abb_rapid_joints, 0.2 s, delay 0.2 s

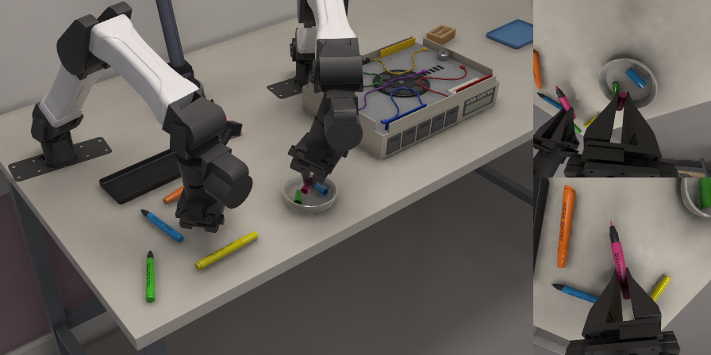R joints 17 40 74 74 78 60, 406 -116 36, -19 17 -97, 69 72 -1, 14. L joints 28 48 55 74 72 -24, 435 61 43, -9 -31 -95, 78 57 -26, 13. Camera 1299 -520 822, -70 39 -60, 50 86 -2
T_ROB_R: MoveAbsJ [17.2,39.6,74.3,73.7,77.7,60.3], vmax, fine, tool0;
T_ROB_R: g_MoveTo 13.7;
T_ROB_L: MoveAbsJ [27.8,47.8,55.0,73.6,71.6,-23.9], vmax, fine, tool0;
T_ROB_L: g_MoveTo 12.7;

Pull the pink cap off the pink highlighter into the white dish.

T_ROB_R: MoveAbsJ [18.5,39.6,78.4,68.7,78.2,61.6], vmax, fine, tool0;
T_ROB_R: g_MoveTo 29.5;
T_ROB_L: MoveAbsJ [27.7,47.8,60.4,69.8,71.0,-26.9], vmax, fine, tool0;
T_ROB_L: g_MoveTo 27.7;
